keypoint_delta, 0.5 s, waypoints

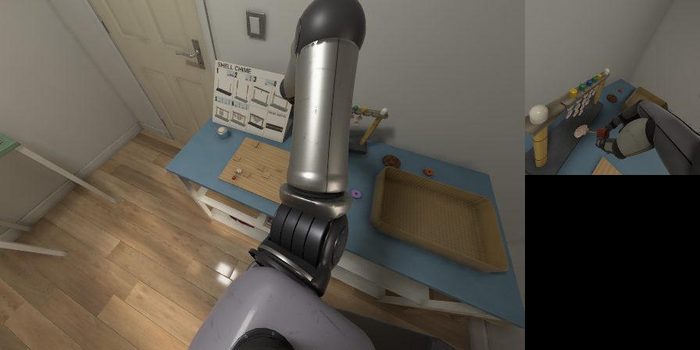R 210 456 555, 16 90 41, 96 -5 -28, 5, tips 14 25 105, 14 50 106, 5 36 58, -9 35 51. Base. Head -55 58. Camera 1491, 0 85 53, 100 0 0

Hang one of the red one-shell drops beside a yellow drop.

R533483531497509479487510483t501506499i501495499m500500501r500499501 B500500500
